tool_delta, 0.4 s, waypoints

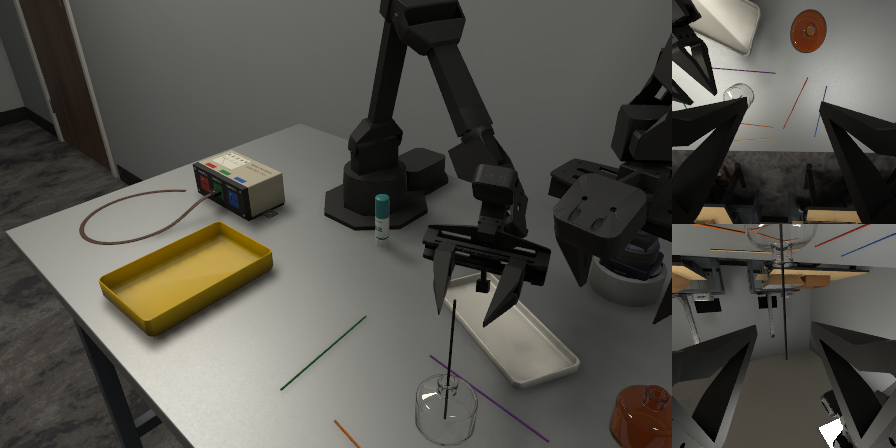R 127 405 479, -44 18 -88, 90 1 -44, 50. L 238 314 384, -1 100 3, 64 3 -77, 66. Camera 540, -2 51 86, 100 5 0

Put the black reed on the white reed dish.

R500503501499498499500 L500500500
